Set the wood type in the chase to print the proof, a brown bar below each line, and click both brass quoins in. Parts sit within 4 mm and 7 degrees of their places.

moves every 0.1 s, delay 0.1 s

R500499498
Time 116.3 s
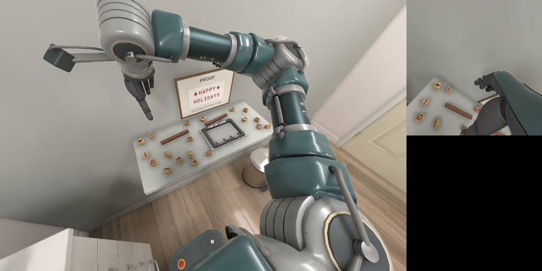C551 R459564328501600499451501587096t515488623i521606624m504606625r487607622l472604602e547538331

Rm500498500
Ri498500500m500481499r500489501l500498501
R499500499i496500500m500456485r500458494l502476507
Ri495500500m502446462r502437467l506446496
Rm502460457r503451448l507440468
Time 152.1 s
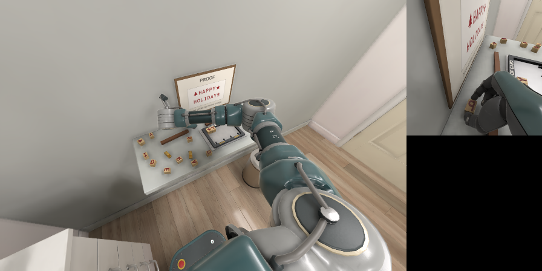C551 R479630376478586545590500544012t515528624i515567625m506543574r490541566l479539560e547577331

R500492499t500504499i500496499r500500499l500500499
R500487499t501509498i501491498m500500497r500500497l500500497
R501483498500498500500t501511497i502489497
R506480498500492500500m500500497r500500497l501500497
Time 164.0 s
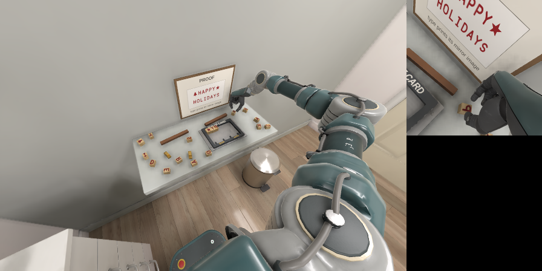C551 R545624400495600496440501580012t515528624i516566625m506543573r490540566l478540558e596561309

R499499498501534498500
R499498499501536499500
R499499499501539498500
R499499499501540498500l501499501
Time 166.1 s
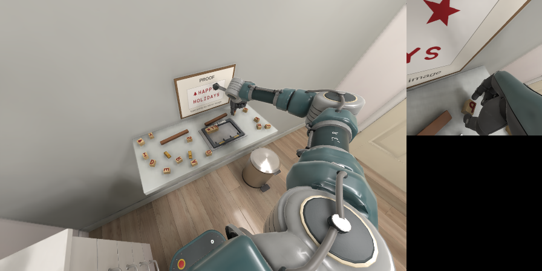C551 R545629399500600500551501586017t515524624i515570625m507544575r490540566l479539560e587562316

hold
hold
R499500499t500501500i500499500
R499501499501500499500t500504500i500496500
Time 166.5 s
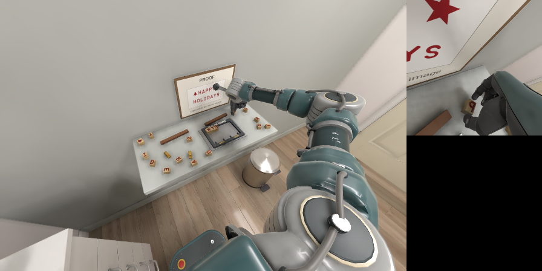C551 R545629399499600499550501587017t515524624i515570625m507544575r490540566l479539560e588562316

hold
Rt500503500i500496500
R500495498t500503500i500496500
R500491498t500499500i501500500
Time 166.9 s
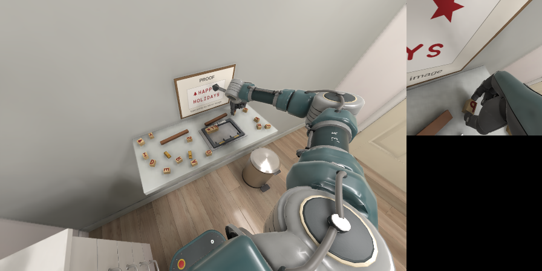C551 R545630399500600500550500587012t515528624i515566625m507544574r490540566l479539560e588562316

R499487498t501504499i501497499m500500499r500500499l500500499
R498484497500499500500t501508498i501492498m500500497r500500497l500500498
R491479488500490500500t501511497i501490497l501500497
R482478477500479500500m500500497r500500497
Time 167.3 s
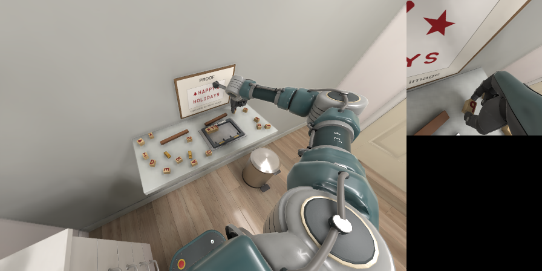C551 R545624398500600500548500588011t515529624i515565625m507544573r490540564l479539558e590560315

R473484464500467500500m500500497r500500497l501501497
R466493456499459500500t501510498i501491498m500500497r500500497
R463499452499455500500m500500497r500500497l500500498
R463503454500455500500m500500497r500500497l500500498
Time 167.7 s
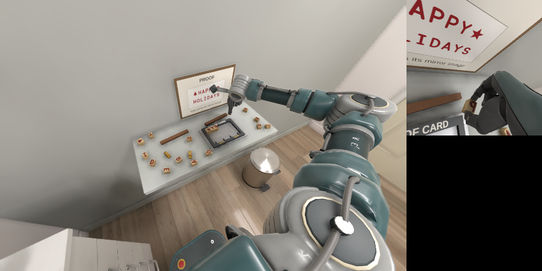C551 R533619383501600500500500600010t515529624i515565625m507544569r490540561l479540555e599559306

R471506462500464501500
R480507474499475501500m500500497r500501497l500501498
R490505486499487500500
R496502495m500500497
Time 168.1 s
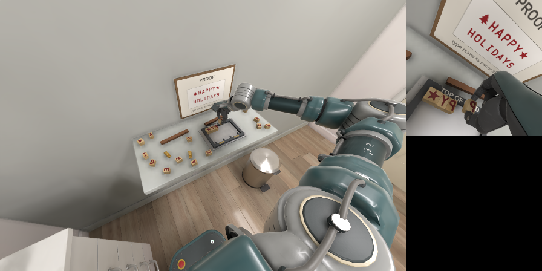C551 R522621370500600500455500589010t515529624i515565625m507544565r490541558l479540552e602559303

Ri502490497m500501498r500501499l500501499
hold
hold
R500500498501500501500r499501499
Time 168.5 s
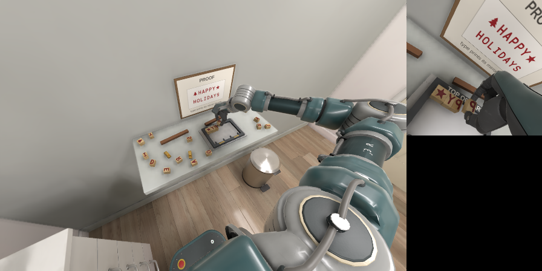C551 R522621369501600500454500589011t515529624i516565625m507545563r490542556l478541551e602559303

R500501497501499501500
R500503497
R499504498
R499505499
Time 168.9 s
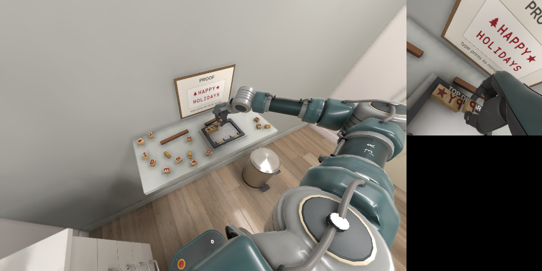C551 R522622369500600501453499588011t515529624i516565625m507545563r490542556l478541551e602559302

R499505499
R500505499
R500505499
R500505499
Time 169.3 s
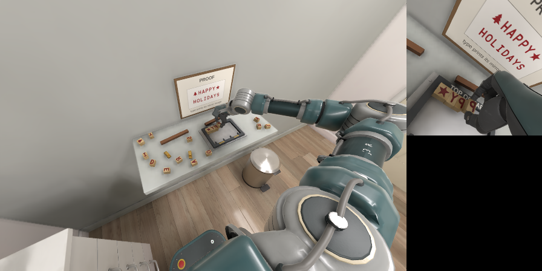C551 R522625369500600501453499588011t515529624i516565625m507545563r490542556l478541551e602559303

R499505498
R498504498
R498503499
R498502499
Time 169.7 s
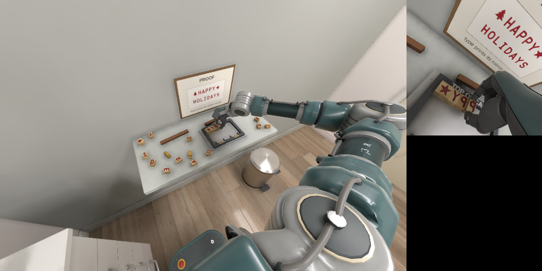C551 R521627369500600501453499588011t515529624i516565625m507545563r490542556l478541551e601560303

hold
R499501498
hold
hold
R499499499
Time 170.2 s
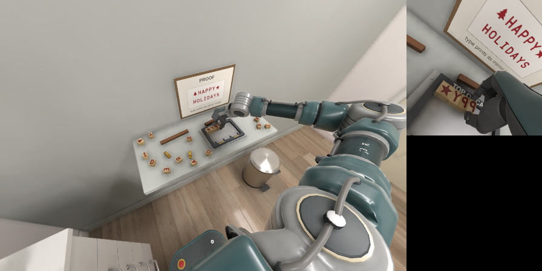C551 R521627369499600501453499588011t515529624i516565625m507545563r490542556l478541551e601560304

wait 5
Rt501505499i500496499
Rt500501500i500499500
Rt500499500i500501500
Rt500499500i500502500
Rt500498500
hold
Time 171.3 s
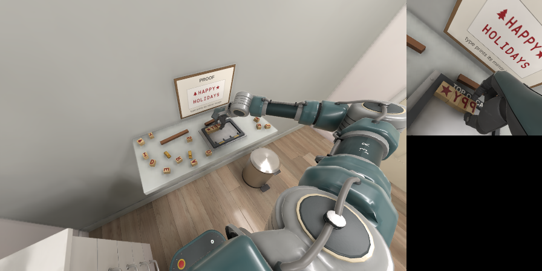C551 R521627369500600501453499588014t515527624i515567625m507545563r490542556l478541551e601560304

hold
Rt500498500i500501500m500499504r500500503l500500502
R500499498m500498507r500499504l500499503
R500497498i500502500m500498507r501497504l501498506
